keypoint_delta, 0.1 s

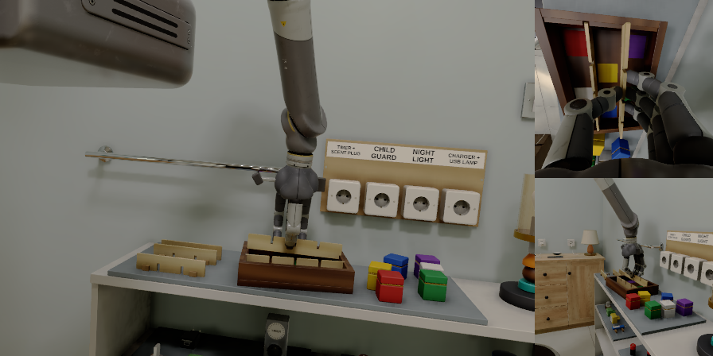R 71 228 974, -2 99 15, 1 -15 99, 0, tips 0 -13 175, 30 9 178, 0 9 178, -30 9 178. Camera 323, 1 9 100, 100 -7 0

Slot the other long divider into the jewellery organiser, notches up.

R498502502503500499503500499t500523488i500488495m500487495r500487494
